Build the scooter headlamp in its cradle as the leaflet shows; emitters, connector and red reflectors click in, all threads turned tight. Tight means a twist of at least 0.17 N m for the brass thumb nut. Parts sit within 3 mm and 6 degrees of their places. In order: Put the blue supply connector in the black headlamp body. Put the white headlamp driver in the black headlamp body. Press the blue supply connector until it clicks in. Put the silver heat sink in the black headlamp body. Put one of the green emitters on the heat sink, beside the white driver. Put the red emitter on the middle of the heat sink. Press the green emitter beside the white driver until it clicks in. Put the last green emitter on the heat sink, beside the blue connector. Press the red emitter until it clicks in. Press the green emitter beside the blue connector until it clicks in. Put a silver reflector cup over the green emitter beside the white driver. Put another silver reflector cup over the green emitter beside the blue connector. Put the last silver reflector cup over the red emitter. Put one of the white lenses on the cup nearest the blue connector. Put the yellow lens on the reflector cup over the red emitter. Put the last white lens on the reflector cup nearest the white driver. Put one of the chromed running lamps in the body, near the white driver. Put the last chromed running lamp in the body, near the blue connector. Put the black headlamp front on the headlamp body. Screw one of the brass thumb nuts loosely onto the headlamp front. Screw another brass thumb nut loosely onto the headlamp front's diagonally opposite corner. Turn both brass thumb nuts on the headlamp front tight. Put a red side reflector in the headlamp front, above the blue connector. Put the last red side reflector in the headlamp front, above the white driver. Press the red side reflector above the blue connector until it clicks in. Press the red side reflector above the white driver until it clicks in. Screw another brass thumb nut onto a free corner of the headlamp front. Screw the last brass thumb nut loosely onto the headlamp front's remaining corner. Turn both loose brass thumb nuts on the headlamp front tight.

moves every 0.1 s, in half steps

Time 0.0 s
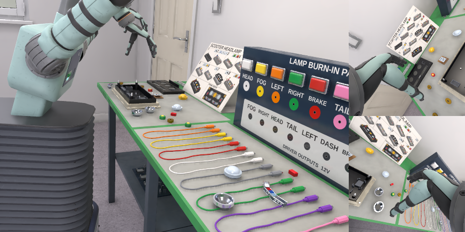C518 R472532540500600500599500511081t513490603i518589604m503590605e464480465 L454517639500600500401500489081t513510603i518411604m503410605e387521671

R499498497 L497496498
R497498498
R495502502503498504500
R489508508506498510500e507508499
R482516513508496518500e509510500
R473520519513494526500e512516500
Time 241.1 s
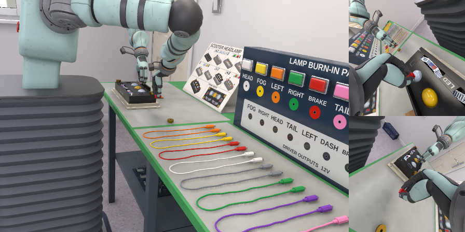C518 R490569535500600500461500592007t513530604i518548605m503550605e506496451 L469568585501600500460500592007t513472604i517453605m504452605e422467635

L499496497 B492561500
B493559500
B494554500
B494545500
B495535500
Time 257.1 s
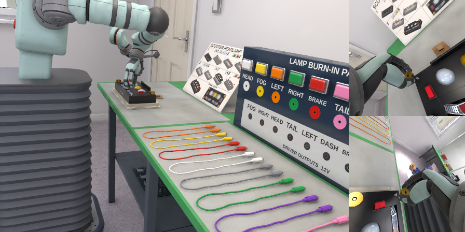C518 R462567561500600500465500406016t513524604i518552605m503554605e486500519 L458567628499600500416500446016t513474604i518447605m503445605e410476665

R504512497 L500510496
R506524497 L502524492
R505522496 L503522495
R502514497 L499512497
R498508499 L498506499
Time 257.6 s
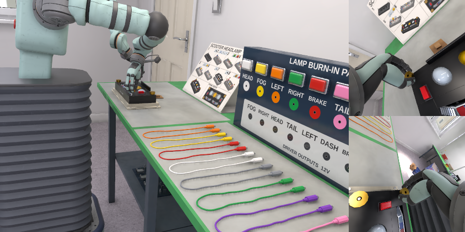C518 R463572561500600500465500406016t513524604i518552605m503554605e485504518 L459572627499600500416499447016t513474604i518447605m503445605e412480665

R497504498 L498504499
R497502498t500512497
Rt500514496i499493498
Rt501516495i499492497m500494498 L499498497
hold
Ri500491497
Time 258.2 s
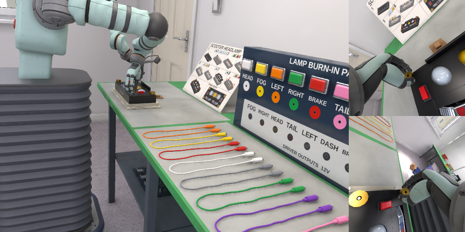C518 R463573561500600500465500406016t513524604i517551605m503553605e485504518 L459573627499600500416500446016t513474604i518447605m503445605e413481664

hold
L497496498
hold
hold
hold
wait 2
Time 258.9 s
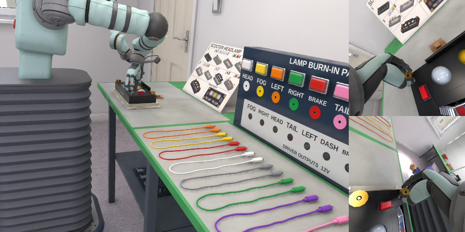C518 R463573561500600500465500406016t513524604i518551605m503553605e485504518 L459573627499600500416500446016t513474604i518447605m503445605e413481665

R497500498
hold
R497502498
Rt500510497i499495498m500495498
hold
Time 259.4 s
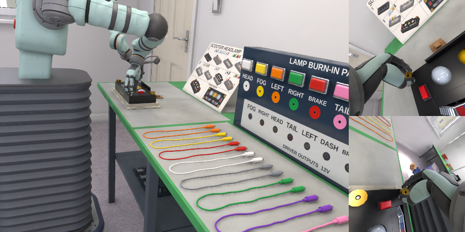C518 R463573561500600500465500406016t513524604i518552605m503554605e485505518 L459573627499600500416500446016t513474604i518447605m503445605e413481665

R499498497
hold
hold
R498500499 L497500496
R498502499 L497506496
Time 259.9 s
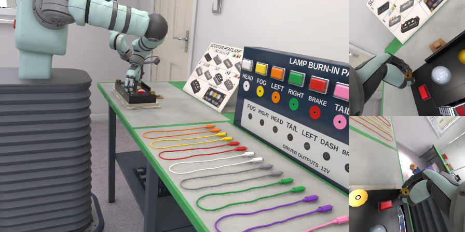C518 R463574561500600500465500406016t512524604i518552605m503554605e485505518 L459573627499600500416500446015t513474604i518447605m503445605e413481664

R499502497 Lt502485495i498510496m501507497
R499500497500504500500 L497500498500504500500
R497498496500530500500t500512497m501495498 L497498498500522500500
R496498495500560500500t501511498 L495498497500544500500e475490516
R496498495502586501500i500495499 L495498497500566500500
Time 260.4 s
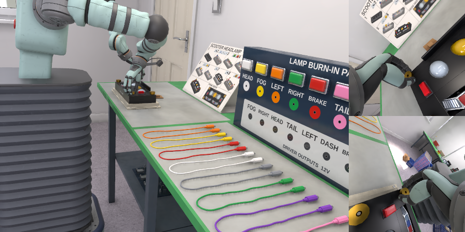C518 R463574560500600500438500422016t512524604i518552605m503554605e486506515 L459574627499600501405500467015t514474604i517447605m503445604e410481666

R496498495503606499500t501512497 L495498497500580500500
R493498496500614500500t501511497 L494496499500582500500e463480516
R493498496500614500500t501513496i499494498m500494498 L494496499500580500500t500486495i500510497m501507498
R495500497500614500500t502515496i499493498 L496496500500574500500
R494500499502614501500t502513496i499494498e494504408 L496496500498570499500
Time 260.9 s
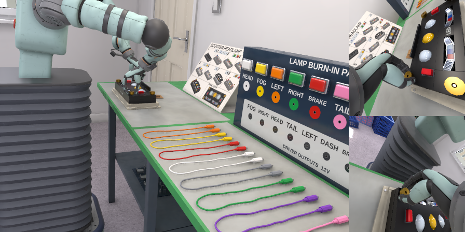C518 R462574560501600500402501518016t512524604i518551605m503554605e487509492 L458574627500600501408500539015t514474604i517447605m504445605e402475670

R494498499502606501500t502515496i500493498 L496498500498566499500
R496498500502598501500t502516494i499492497m500493497 L496498500499564502500
R496498500502584501500t503516495 L496496500499562502500
R496498500500574500500 L497496501500564500500
R497498501500566500500 L497498501500568500500e529506484
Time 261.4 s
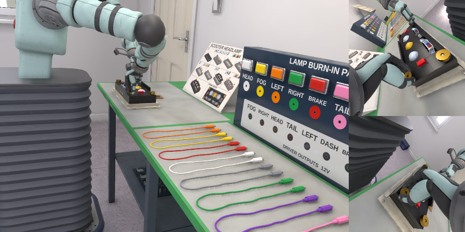C518 R461574560500600499447501585015t512525604i517551605m503554605e484507475 L457574628501600500448500586016t514474604i517447605m504445605e406472667

R497498501501562498500 L497498501501574503500
R496498500501558498500 L497496501501580503500t499485495e534526485
R496498500500558500500 L497496501500586500500
R497498501500558500500 L497498501500588500500e539538480
R497498501501558498500 L500498500500590500500
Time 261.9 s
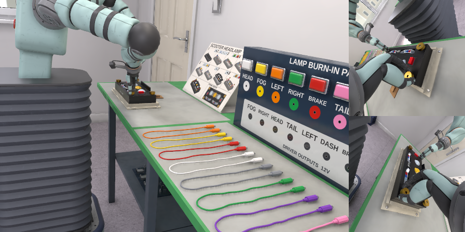C518 R461574561500600500500500600015t512525604i517551605m503554605e481512469 L457574628501600500525500597016t513474604i517447605m504445605e415478663

R499498502501560498500 L500498500500590500500
R499498502500562500500 L500498500502590501500
R499498502498566499500 L501498498502590501500
R499498502499570497500 L501498498500590500500e542514453
R499498502499574497500 L501498498500590500500
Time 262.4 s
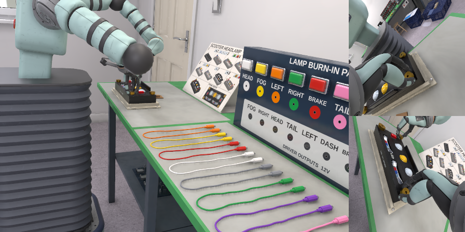C518 R461574562500600500558500581015t513525604i517551605m503554605e477527473 L458574629500600499590500544016t513474604i517447605m504445605e427482650

R500498500498578499500 L502498497500590500500
R500498500498578499500 L500498496502590501500e527494456
R500498500499572497500 L500498496503586499500
R500498500497554496500t500514495 L500498496500572500500
R498496499497536498500 L498496495500552500500
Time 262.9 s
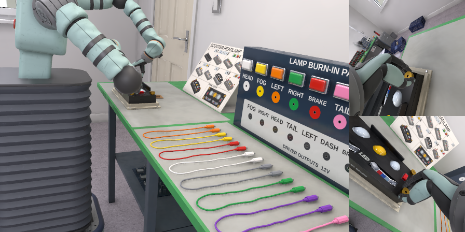C518 R462575562499600500594500535015t513525604i517552605m503554605e468546486 L459574629499600499597500475016t513474604i517447605m504445605e434480639

R498496499498518499500 L498498495500528500500
L497498496
hold
hold
R500496496t500508498i500496499m501496499 L494496494t499492498i500505499m500503499
R502496492t500501500i500500501m500499500 L493496492501496498500t499500500i500501500m500501500
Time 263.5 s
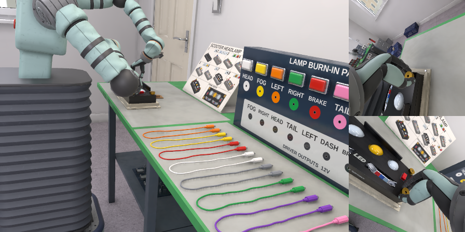C518 R462574562500600500596500527016t513524604i518552605m503554605e465549488 L459574629500600500593500463016t514475604i517447605m504445605e434478638

R501494494500492500500t500499500i500501500m500501500 L493496492501490498500t500501500i500499500m500499500
R498496495500484500500t499499500i500502500m499502500e526470487 L494496494498482499500t500501500i500498500m500498500
R498496495500468500500t499499499i500502499m500503499 L496496495498464499500t499501500i500498500m500497500
R499496497500452500500t499498500i500502500m500504500 L496496495500444500500t499501500i500497500m500496500
R498496499500432500500t499494500i500507500m500506500 L497498498500424500500t499505500i500493500m500495500
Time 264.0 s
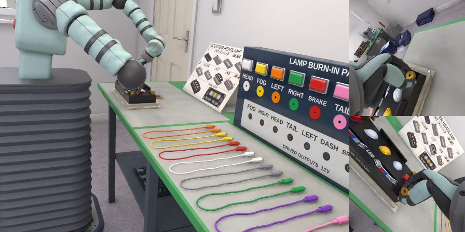C518 R462574561500600500588500548022t513521604i518556605m503557605e472540482 L458574628500600500599500490023t514478604i517444605m504442605e432480642

R498498499500414500500t499493500i500508500 L496498500500410500500t499506500i500493500
R498496499500410500500t499496500i500506500m501504500 L496498500500404500500i500495500
R497494501500412500500t500499500i500502500e525418455 L497498501498402499500i500499500
R497496501500416500500 L497498501498402499500t500501500m499499500
R498496499502422501500 L497496498498402499500
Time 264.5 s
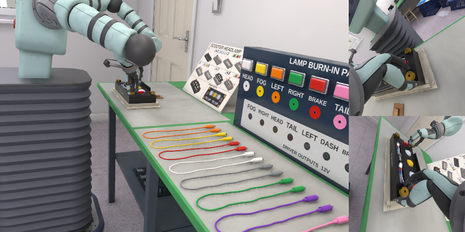C518 R462575561501600499520501598033t513516604i518562605m504562605e479520470 L458574628500600500563500577033t513484604i517438605m504438605e422485657

R498496499502430501500 L497496498498402499500
R498496499502434501500 L497496498498402499500
R498496499499434502500 L498498499500400500500e441486540
R501496498500436500500 L498498499501400498500
R501496498500434500500 L499496497499402497500
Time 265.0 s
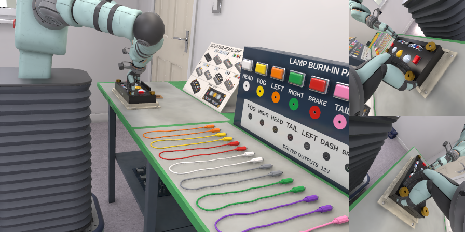C518 R462574561501600500459501591033t513516604i518562605m504562605e484505473 L458574628500600501475499597033t513484604i517438605m503438605e406482669

R500496500500432500500 L497496496499404497500
R498496499500424500500 L497496496498412499500
R497498496499418502500 L500496496498420499500
R498496499501408503500 L499496497500430500500
R498496499502398501500 L498496499500436500500
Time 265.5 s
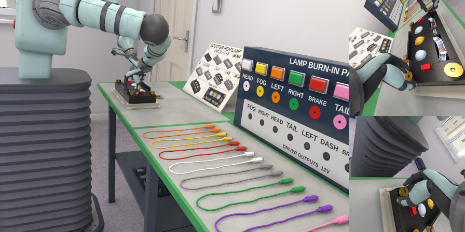C518 R462574561500600501406500535033t513516604i518562605m504562605e487506485 L458574627500600500415500552033t513484604i517438605m503438605e406471667

R498496499500396500500 L500496500501438498500e527482476
R498498499498396499500 L500496500501438498500e518502487
R498498499499394497500 L500498500503434499500e511520501
R498496499499394497500 L498498499502430501500e505534507
R498498499499394497500 L497498501500424500500e501546514
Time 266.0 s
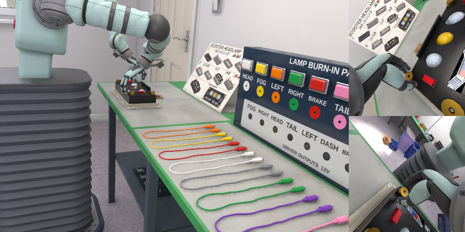C518 R462574561500600501414500449033t513517604i518562605m504563605e487506507 L459574627500600500400500498033t513484604i517438605m503438605e409472665

R501498498498398499500 L497498501500422500500e510554506
R501498498498416499500 L498496499502432501500e517546498
R499498497499440497500 L499496497502448501500
R499496497501468498500 L499498497503472499500
L498498499
